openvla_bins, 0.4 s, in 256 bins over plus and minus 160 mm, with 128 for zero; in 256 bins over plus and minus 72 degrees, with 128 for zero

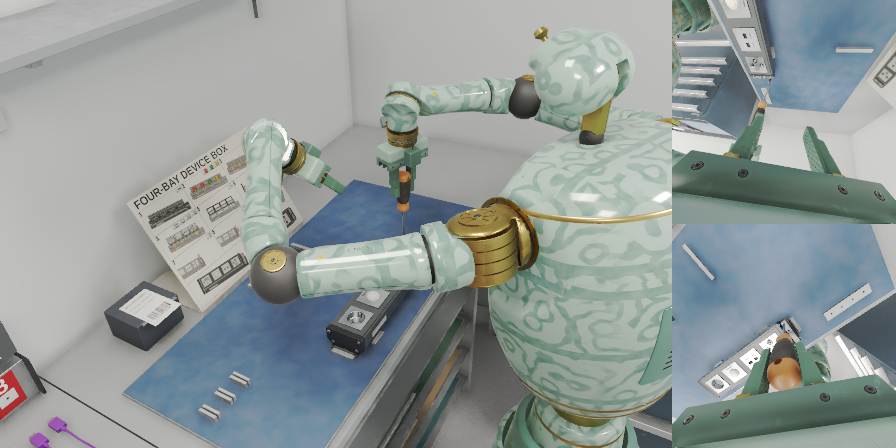R 153 -82 1324, 7 82 57, 82 -38 43, 33. L -16 -87 1229, 55 31 77, -68 -37 64, 55. Base. Camera 904, -8 -82 -56

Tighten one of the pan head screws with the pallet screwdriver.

129 128 127 134 193 173 0 128 128 128 128 128 128 128 128 128 128
